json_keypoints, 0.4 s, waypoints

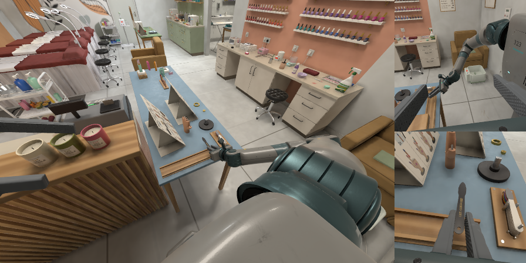R 485 -438 75, 77 -15 -62, -20 -98 -1, 18. L 399 76 576, -31 -89 -35, -95 29 10, 128. Base. Camera 118 -50 780, 55 -42 -72, -60 -80 0
{"right": {"points": [393.4, -419.9, 149.8, 489.3, -419.6, 75.2, 481.6, -457.1, 75.0]}, "left": {"points": [435.5, 182.4, 617.7, 328.2, 97.8, 582.9, 469.1, 54.6, 568.5]}, "base": [0.0, 0.0, 0.000]}

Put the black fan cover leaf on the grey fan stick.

{"right": {"points": [395.6, -530.1, 155.4, 490.5, -533.8, 80.3, 483.7, -565.5, 80.3]}, "left": {"points": [435.4, 182.2, 617.6, 328.2, 97.6, 582.8, 469.0, 54.4, 568.5]}}
